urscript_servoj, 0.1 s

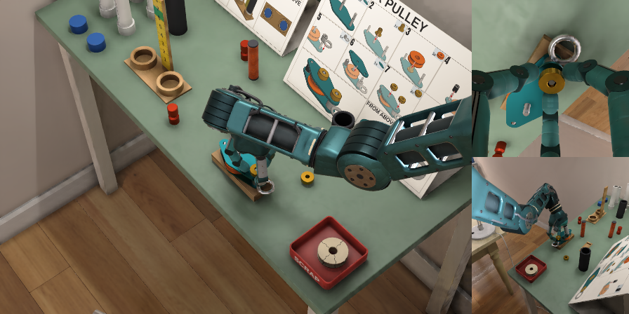R joints -18 36 56 -38 -104 -75, 545 79 66, 0 0 -100, 5 100 0, 29, tips 0 -22 152, 20 12 152, -19 11 152. Torso joints 706. Base. Camera -105 724 1316, 45 -41 -80, -70 -71 -3
servoj([-0.3066, 0.6287, 0.9715, -0.6671, -1.8195, -1.3130])
rq_move(206)
set_thumb([0.000, -0.022, 0.152])
set_index([0.020, 0.012, 0.152])
set_middle([-0.019, 0.011, 0.152])
set_torso([0.706])
set_base([0.000, 0.000, 0.0000])

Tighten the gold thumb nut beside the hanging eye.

servoj([-0.3171, 0.5109, 1.1866, -0.6940, -1.6247, -1.7077])
rq_move(202)
set_thumb([0.000, -0.023, 0.152])
set_middle([-0.021, 0.012, 0.152])
set_base([0.000, 0.000, -0.0002])
